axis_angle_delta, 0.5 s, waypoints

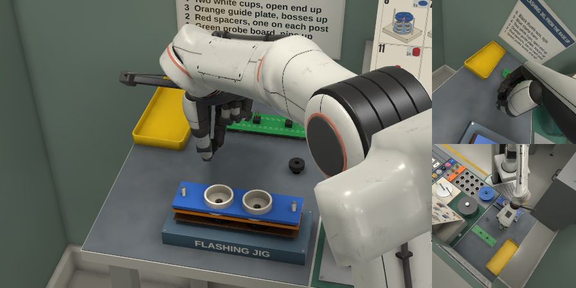R 652 -236 77, -2 2 -100, 57 -82 -2, 20, tips 21 46 177, 34 86 178, 9 88 178, -14 61 79, -31 59 72. Base. Camera -105 412 892, 58 -51 -63, -68 -74 -3

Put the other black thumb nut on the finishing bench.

position: 2.2 -4.0 -5.1; rotation: -0.66 -0.74 -0.13 0.9; gripper: 0.5; thumb: 0.2 1.5 -0.4; index: -0.2 -0.8 -0.2; middle: 0.0 -0.8 -0.3; ring: 0.0 0.0 0.0; little: 0.1 0.0 0.0
base: 0.0 0.0 0.0
